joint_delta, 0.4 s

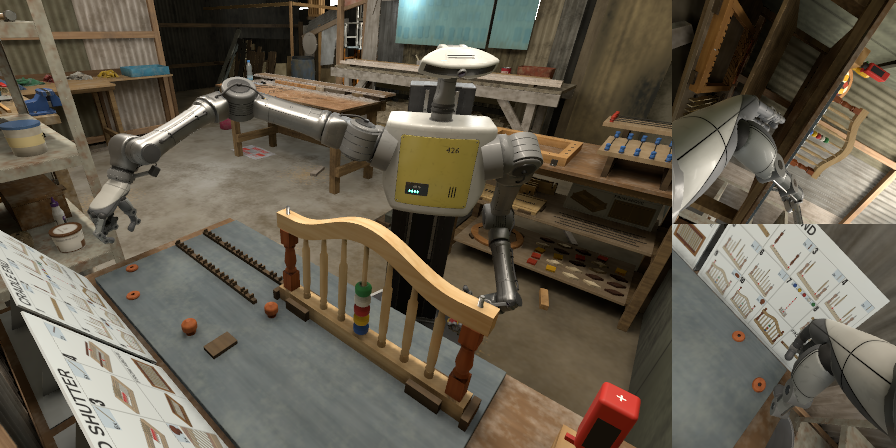R joints 92 109 -114 78 117 -40 -8, 473 -811 880, -6 2 -100, 96 -26 -6, 28, tips 14 19 122, 17 79 123, 6 47 80, -10 43 71. L joints -40 10 -5 101 143 -62 18, 259 138 635, 32 -56 77, -84 22 50, 104, tips 9 10 133, 25 -112 135, 6 -113 135, -11 -113 131. Torso joints 570. Base. Camera 1168 -89 1395, -85 -17 -49, -20 98 2

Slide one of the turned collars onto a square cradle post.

R488456405484591600443491t500508499i501492498m500500498r500500498 L500500500499500499500500 B500500500
